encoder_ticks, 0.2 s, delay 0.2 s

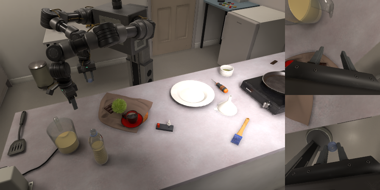R joints 106 -6 -108 107 -67 9 -38, 404 28 88, 0 0 -100, 87 -50 0, 29. L joints 108 14 -121 65 -73 27 -52, 644 217 138, 0 0 -100, -21 -98 0, 56. Torso joints 780. Base. Camera 971 1039 796, -57 -54 -62, -65 76 -6
3251,1979,821,3268,1286,2154,1621,29,3272,2211,672,2788,1218,2350,1457,56,780,0,0,2048

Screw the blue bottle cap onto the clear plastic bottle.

3252,1976,822,3265,1285,2156,1621,26,3273,2216,673,2792,1218,2348,1456,56,780,0,0,2022
